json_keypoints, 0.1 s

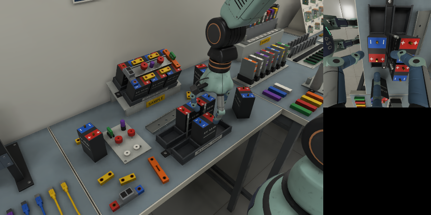R 302 -45 128, 0 2 -100, 84 -55 -1, 69, tips 0 -42 146, 37 22 147, -36 21 146. Base. Camera -11 444 584, 59 -52 -62, -67 -74 -1
{"arm": {"points": [302.2, -47.7, 247.6, 265.3, -20.6, 128.1, 339.5, -69.1, 127.1], "thumb": [0.0, -42.5, 146.3], "index": [37.5, 21.9, 146.6], "middle": [-35.6, 20.5, 146.3]}, "base": [0.0, 0.0, 0.000]}

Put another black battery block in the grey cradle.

{"arm": {"points": [304.2, -81.7, 270.6, 263.0, -60.0, 151.2, 345.0, -97.6, 150.1], "thumb": [0.0, -43.2, 146.1], "index": [37.3, 22.0, 146.1], "middle": [-36.7, 21.2, 146.5]}}
